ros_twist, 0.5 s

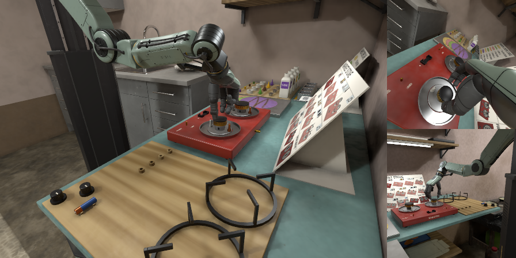R 389 510 122, -1 -1 -100, -67 75 0, 57, tips 19 18 149, 31 94 150, 8 94 149, -13 48 79. Base. Camera 1005 258 373, -88 21 -43, 26 97 -4

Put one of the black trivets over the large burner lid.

twist: {linear: {x: 0.000, y: 0.001, z: 0.008}, angular: {x: 0.00, y: 0.00, z: 0.00}}
gripper: {position: 0.061}
thumb: {thumb_x: 0.000, thumb_y: -0.014, thumb_z: 0.002}
index: {index_x: -0.006, index_y: 0.017, index_z: 0.002}
middle: {middle_x: -0.002, middle_y: -0.024, middle_z: -0.008}
ring: {ring_x: 0.000, ring_y: 0.000, ring_z: 0.000}
cmd_vel: {linear: {x: 0.000, y: 0.000}, angular: {z: 0.000}}
